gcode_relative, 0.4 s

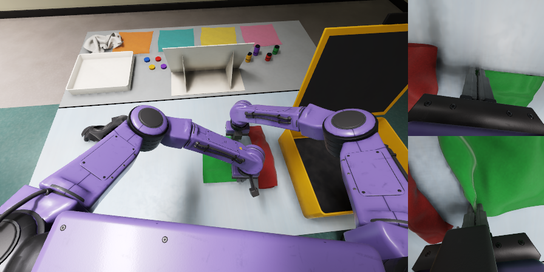R 537 -93 25, 0 -1 -100, -10 100 -1, 6. L 352 -122 26, 0 0 -100, -10 100 0, 6. Base. Head 6 60. Camera 116 7 772, 49 5 -87, 10 -100 0

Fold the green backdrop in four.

T1 G91 G1 X0.0 Y0.0 Z0.0 A0.0 B0.0 C0.0 S5.3
T2 G91 G1 X0.0 Y0.0 Z0.0 A0.0 B0.0 C0.0 S1.7
